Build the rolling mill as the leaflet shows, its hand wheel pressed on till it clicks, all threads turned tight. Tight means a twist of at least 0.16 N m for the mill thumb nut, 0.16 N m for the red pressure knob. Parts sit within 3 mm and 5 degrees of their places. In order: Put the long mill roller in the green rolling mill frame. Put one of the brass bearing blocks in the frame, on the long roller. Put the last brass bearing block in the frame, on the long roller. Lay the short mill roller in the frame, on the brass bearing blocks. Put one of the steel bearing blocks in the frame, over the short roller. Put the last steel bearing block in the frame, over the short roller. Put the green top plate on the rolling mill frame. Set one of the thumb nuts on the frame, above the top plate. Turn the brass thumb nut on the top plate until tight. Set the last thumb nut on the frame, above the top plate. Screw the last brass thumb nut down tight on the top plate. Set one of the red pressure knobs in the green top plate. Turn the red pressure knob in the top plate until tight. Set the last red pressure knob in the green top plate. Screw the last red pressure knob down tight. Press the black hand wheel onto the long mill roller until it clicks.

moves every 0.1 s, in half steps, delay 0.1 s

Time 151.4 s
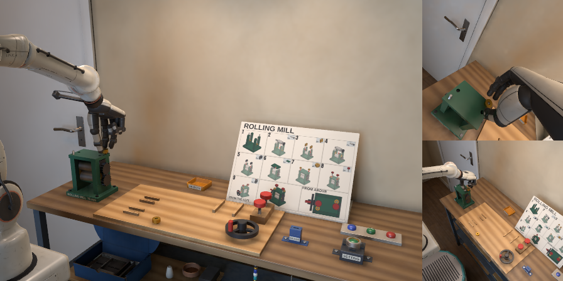C516 R403603595500600501524499597035t521538677i534594678m509594678r486557594l469556584e371511466

R535470459502496501500
R549494439504494500500
R557516428508490497500
R560526427510488494500
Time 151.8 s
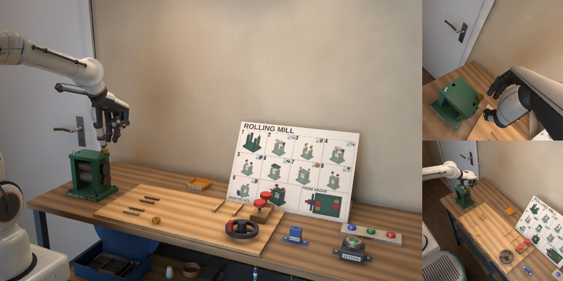C516 R410597587501600503522497598039t521537677i534596678m509597678r486557594l469556584e368511459

R560530427510490494500
R558530430508490493500
R560532427503488493500
R563534424501488494500
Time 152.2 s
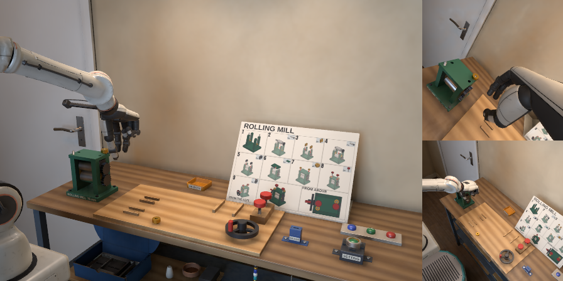C516 R423603572505599511513488598039t521537677i534596678m509597678r486557594l469556584e362512452

R570538418495486496500
R576540415490486497500
R581542410487486500500
R580542412484484506500
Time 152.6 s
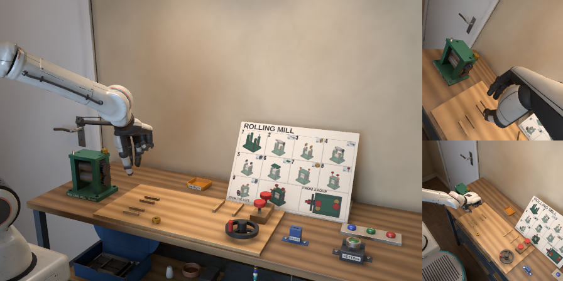C516 R438611554507599511503489599039t521536677i534596678m509597678r486557594l469556584e361512456

R576544417483484507500
R570546423486486506500
R554548439488492506500
R538548458492496503500
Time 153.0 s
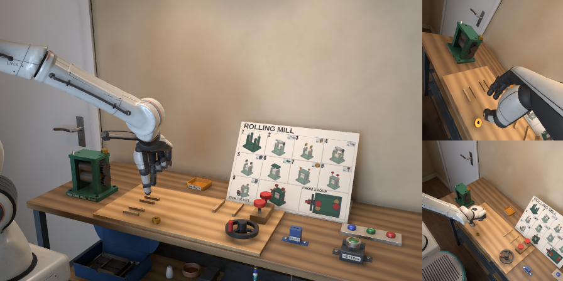C516 R454620536502600504492497600039t521536677i534596678m509597678r486557594l469556584e375511465

R520542476496496500500
R507530490
R499516497
hold
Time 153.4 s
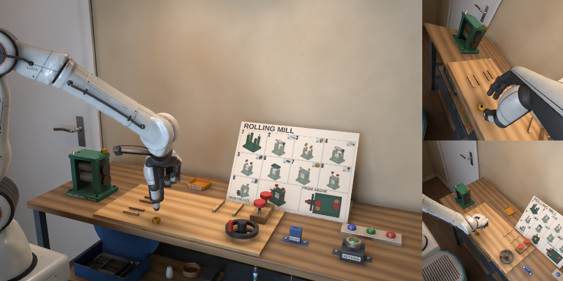C516 R459629529500600501490499599039t521536677i534596678m509597678r486557594l469556584e384513467

hold
hold
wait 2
R499500502
hold
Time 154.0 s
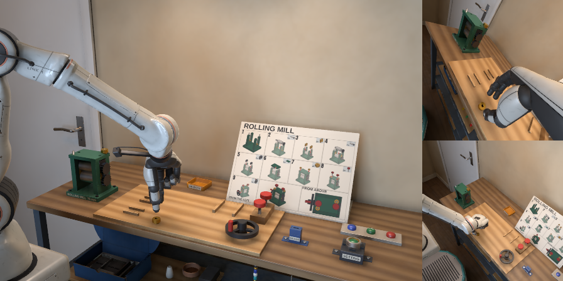C516 R459630529500600500490500599039t521536677i534596678m509597678r486557594l469556584e384513467

hold
hold
R498510499
R497524501
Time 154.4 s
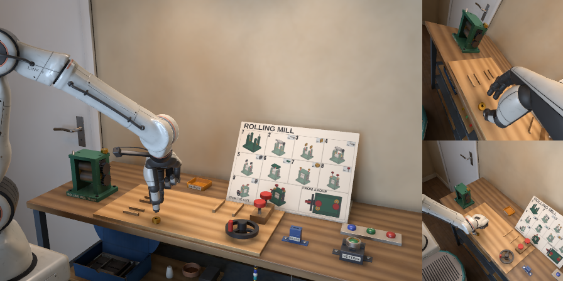C516 R459630530501600500490500599039t521536677i534596678m509597678r486557594l469556584e384513468

R497538501
R497544501
R497542501
R498536499t500503500i500496500m500497500
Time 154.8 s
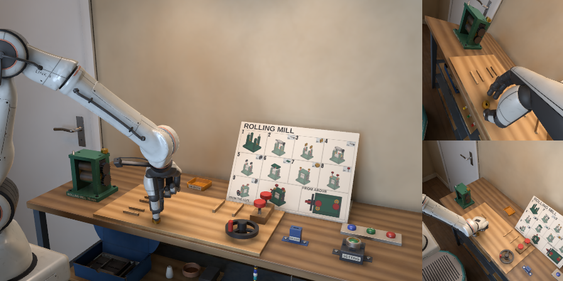C516 R459639530500600500490500599039t521536677i534596678m509597678r486557594l469556584e388513469

R500526500t500505500m500495500
R500518500i500496500
Rt501506499i499497499m500498499r500500499
R498504499t501514497i499493498m500495498r500500496l501500497
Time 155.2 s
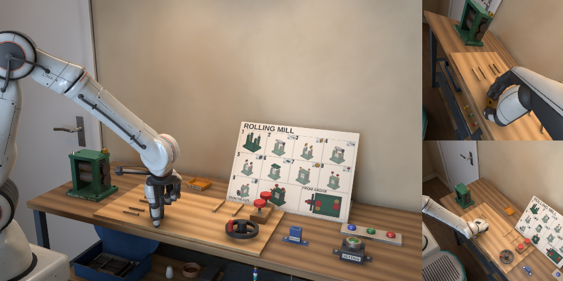C516 R459643530500600500490500599031t521540677i534592678m509592678r486557594l469556584e392514470

Rt502522494i498489497m500491497l501501496
Rt502520494m500491497r500500496
Rt502515496i499491498m500494498r500500496l501501496
Ri499490498r500500496
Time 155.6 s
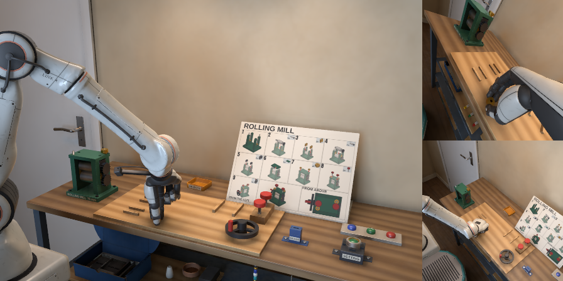C516 R459644530500600500490500599016t521550674i533587677m509587676r486557590l470557581e392514470

Rm500495498r500501496l501501497
Rt503515495i498489497m500494498r500501496l500501497
Rt503516495m500493498r500501496l500501497
hold
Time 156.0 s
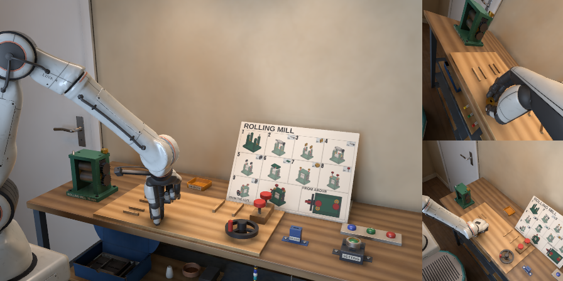C516 R459644530500600501490499599015t521550675i534586677m509586676r486558585l470558576e392514470

R499500497t504517495i498489497r499501496l500501497
R499486497
R498466499
R490440506500498500500i498488496r500502499l500501499
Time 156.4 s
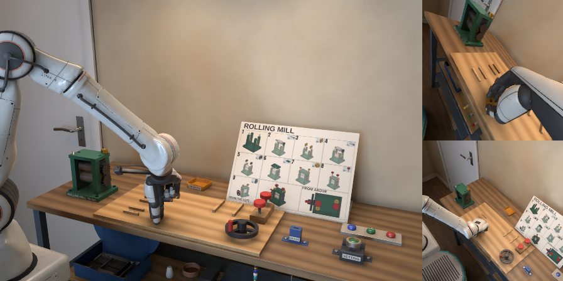C516 R459642530500600500490500599015t521550675i534587678m509586676r486559580l469559573e391514470

R480422515501490498500t503510497i498491497m500497499r500502499
R456414532503474495500t503512497i498490497m499496499
R431420547506460492500t503514495i498489496m499495498r499502499
R415428557511448486500t503517494i498488496m500494498
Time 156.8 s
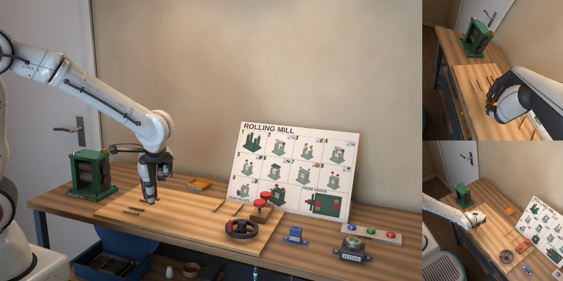C516 R452625535504600502477498597016t521549675i533587678m509586676r486560580l469560572e381512467

R406434561515440483500
R403442564517438484500t504518494i498487496m500494498
R404448565515436487500
R403450569509436491500
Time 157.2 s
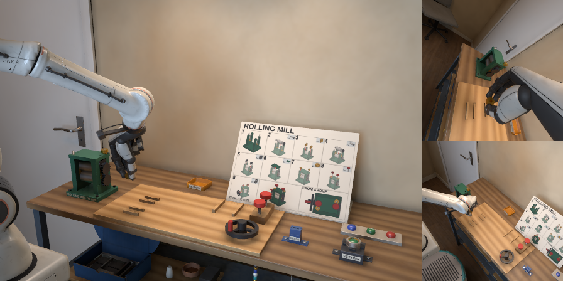C516 R433612549514598516437496577015t521550675i534586678m509585676r485561579l469560572e370511463

R403452573503436495500
R404454576495436497500
R403456578488436501500
R402460579480436504500
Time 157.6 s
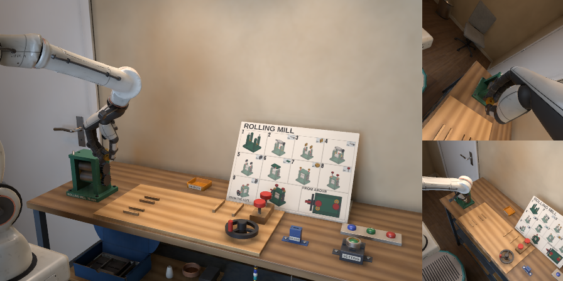C516 R412601566511597521408502539014t521550675i534586678m508585676r485561579l469560572e372511465

R405466578475438506500
R406472579472442507500
R410478577474446508500
R416490568481456507500
